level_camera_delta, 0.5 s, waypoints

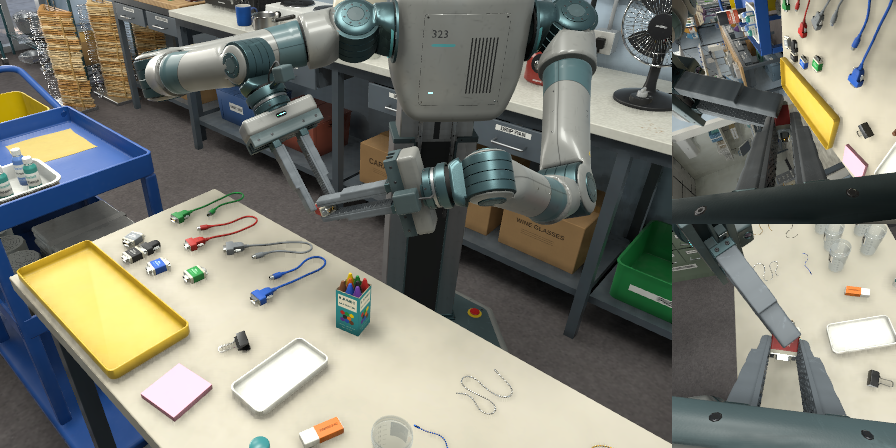R -27 460 789, 46 75 -48, -84 18 -52, 30. L -14 465 770, -92 34 22, 30 94 -16, 15. Camera 680, 0 54 84, 100 0 0

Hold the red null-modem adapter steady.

R500500501500500500511 L500500500500500500485
